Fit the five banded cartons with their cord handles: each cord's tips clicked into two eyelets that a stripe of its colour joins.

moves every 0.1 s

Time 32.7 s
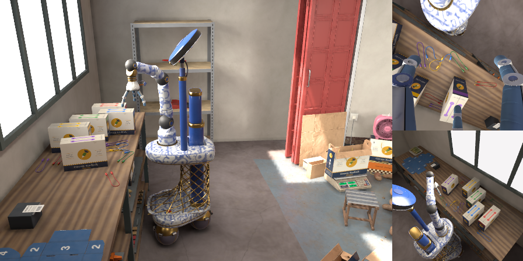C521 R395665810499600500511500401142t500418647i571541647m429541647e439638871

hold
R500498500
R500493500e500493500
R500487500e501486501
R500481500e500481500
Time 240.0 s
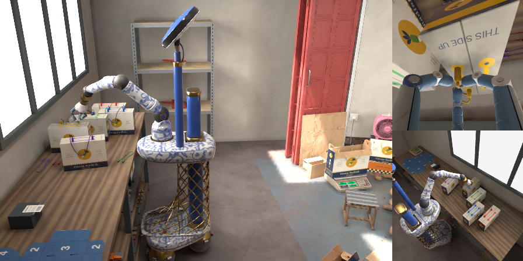C521 R285705839453588509440476423017t500482632i514508632m486508631e382625793

R499492500t500498500i504502501m497502501e500500497
R500486500i500501500
R501480500i498499500
R501475501500500499500t500501500
R500475500
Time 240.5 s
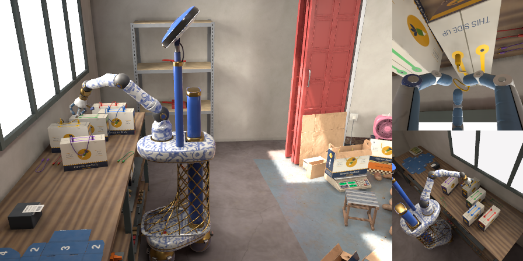C521 R285695839453588510440476423023t500481632i517510633m483510632e383624793

R499479500
R500481500
R500482500499500499500
R500485500
R500489501
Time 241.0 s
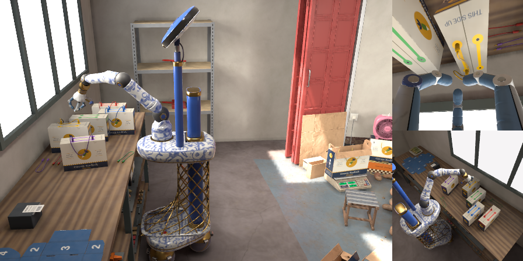C521 R285685839454588509440476424022t500481633i516509633m483510632e385622794

R500492500
hold
hold
hold
B500496500
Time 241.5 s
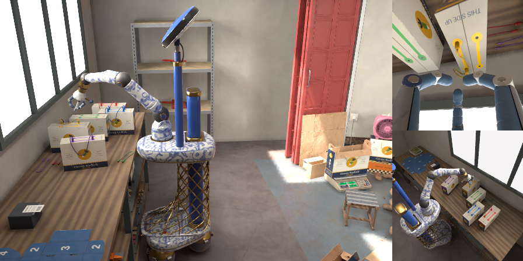C521 R285684839454588509440476424022t500481633i516509633m483510632e385622794

B500486500
B500474500
B499463501
B499458501
R501500501 B499460501
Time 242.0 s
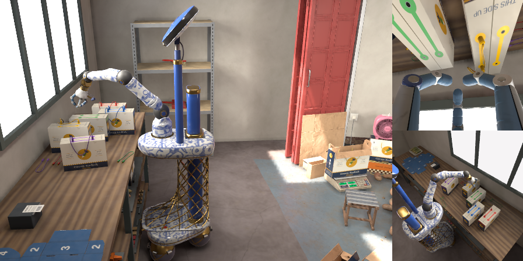C521 R284684857454588509440476424022t500481633i516509633m483510632e384622809

B500468500
B500480500
hold
hold
R504501495499502500500t500501500i499500500m501499500 B500500500
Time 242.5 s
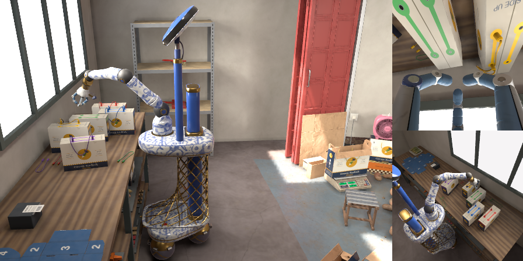C521 R284684863454588509440476424022t500481633i516509633m483510632e384622819

R509503493498504499500t500501499i498499499m502499499
R517505488497506498500t500503498i495497497m505497497
R524508480496509498500t500501500i500499500m500499500
R532511472494513497500t500500501i501500501m499500501
R539514469493516496500e529489476
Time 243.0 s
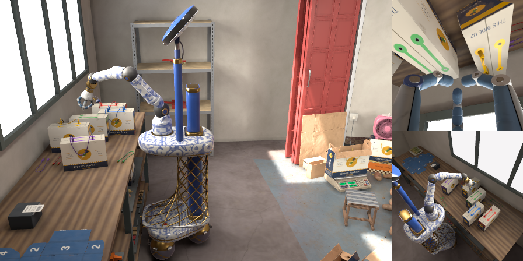C521 R297689853458590509427472438019t500482632i515508632m485508632e393617812

R542515466493517495500e531491475
R544515464493518495500e532492476
R544515464494518495500e533494476
R544516464494518495500e532496477
R544516464494519495500e532500476
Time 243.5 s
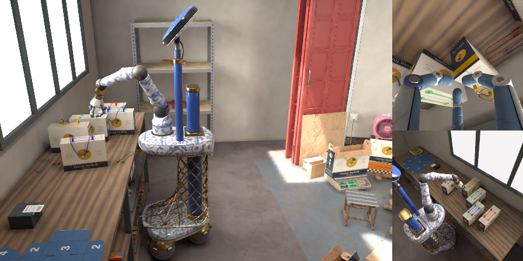C521 R321697833467594510409472470019t500482633i515508633m484509632e411612799

R544515464494519495500e532503474
R544515464495519495500
R544515464495519495500
R544515464496519495500
R544515464496519495500e535517471
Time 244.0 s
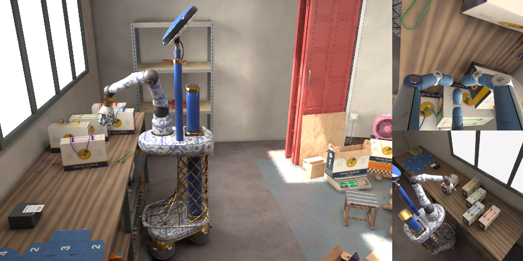C521 R345706814478597511403477507020t500482633i515508633m484509632e430616785

R543515463496519495500
R543515463497519496500
R544515464497519496500
R544516464497519495500
R539519467498520495500
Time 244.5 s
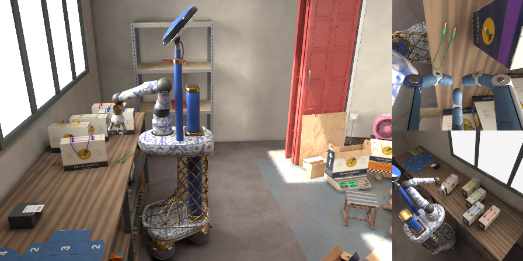C521 R369714794488599511411484542020t500482633i515508633m484509632e451627773

R533522472498522495500e523526483
R525528478498525495500
R518534484499526495500
R509539491500528495500
R503541496500528495500
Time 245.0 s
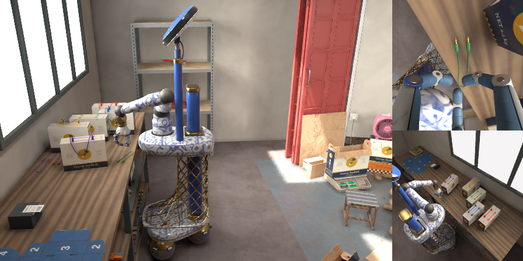C521 R380733785502599513441490580020t500482633i515508633m484509632e455641763

R500537498500525495500e476526481
R499529500501520496500
R499520500501514498500
R499512500500508499500
R500505501500504500500
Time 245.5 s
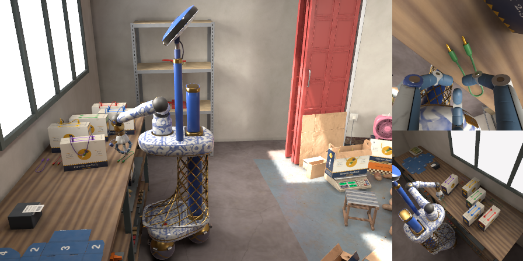C521 R380745785510599513466492594020t500482633i515508633m484509632e445651756

hold
hold
R500500500
hold
R500502500499499500500
R499506499498498501500
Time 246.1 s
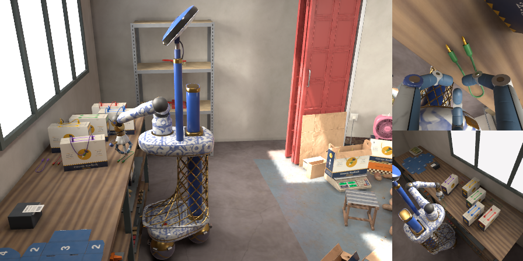C521 R380746785510599512465492593020t500482633i515508633m484509632e445652756

R499513499497497502500
R499521498496497503500
R498522498496497503500e496509496
R499518499497497502500e497510496
R499513499
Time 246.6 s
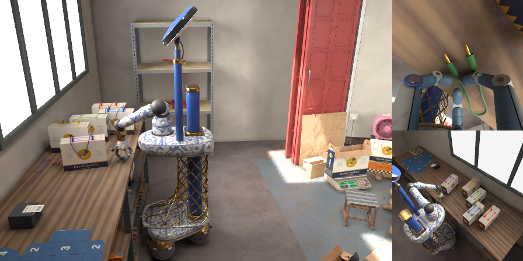C521 R379756784506600507460496592020t500482633i515508633m484509632e443655754

R499508500
R500503500
hold
Ri501501500
R500501500
hold
R500500499t500505500i496498500m504498500
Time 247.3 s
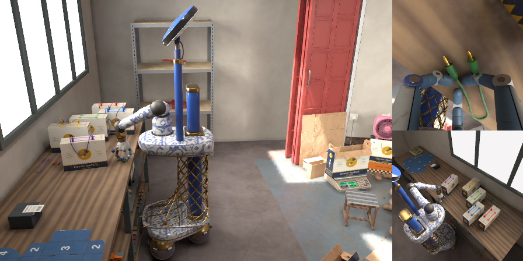C521 R379758784505600506460496592020t500482633i515509632m484509632e442656754

hold
R500501498t500505500m504498500
Rt500504500i496498500m504498500
Rt500504500i497497500m504498500
Rt500504500i497497500m504498500
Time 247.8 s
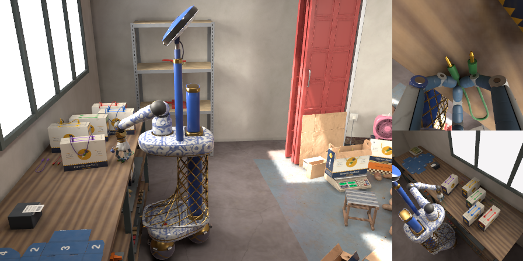C521 R379758783505600506460496592007t500490633i510507632m490506633e443656754

R501501500500500500500t500505500i496497500m504497500
Rt500505500m504497500
Rt500505500i496497500m505497500
Rt500500499i500499500m505497500
Rt500500499m505497499
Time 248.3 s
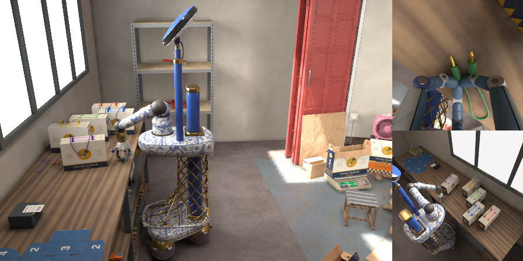C521 R379758783505600506460496592002t500492634i509506634m494503634e443656754

Rt500503498i498497498m503499498
R500500500t500506497i494496496m505498495
R500496500t500508496i491495495m507496494
R500493501i491494494m508495493
R500492501
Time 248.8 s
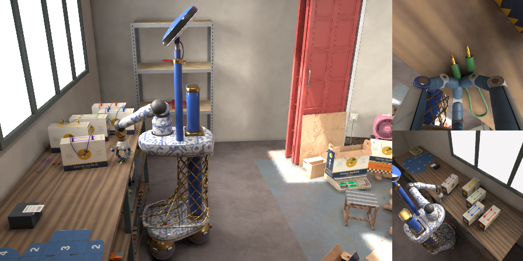C521 R379756783505600506460496592000t500493633i509506634m494503634e443655754

R500489500
R500484500
R500480501e507491504
R500479501
R500483500
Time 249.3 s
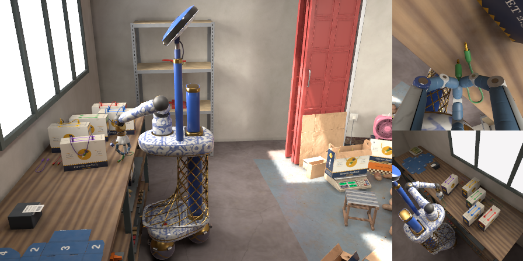C521 R379746783505600506460496592000t500493633i509506634m494503634e446650757

R500488500
R500493500
hold
hold
hold
